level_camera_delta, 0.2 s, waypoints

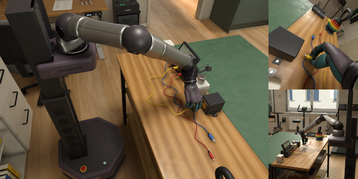R 307 769 629, 6 100 1, 21 0 -98, 6, tips 16 36 124, 24 58 125, 6 56 125, -10 43 56, -22 42 51. Base. Camera 816, 0 71 70, 100 -1 0

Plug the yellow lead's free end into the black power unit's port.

R522500506501499499494t502520491i498490496m500490495r500500500l500500500 B500500500
